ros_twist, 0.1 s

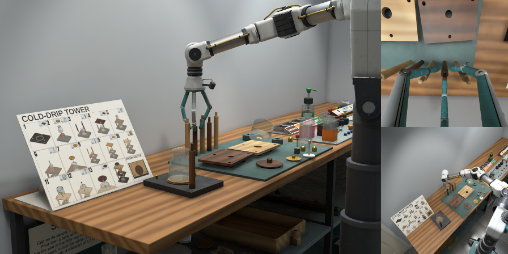R 704 -327 126, 0 0 -100, 64 77 0, 34, tips 0 -23 199, 20 12 199, -20 12 199. Base. Camera -185 1524 518, 43 -88 -19, -90 -44 0

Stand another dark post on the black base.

twist: {linear: {x: 0.000, y: 0.000, z: 0.000}, angular: {x: 0.00, y: 0.00, z: 0.00}}
gripper: {position: 0.034}
thumb: {thumb_x: 0.000, thumb_y: 0.000, thumb_z: 0.000}
index: {index_x: 0.000, index_y: 0.000, index_z: 0.000}
middle: {middle_x: 0.000, middle_y: 0.000, middle_z: 0.000}
cmd_vel: {linear: {x: 0.000, y: 0.000}, angular: {z: 0.00}}
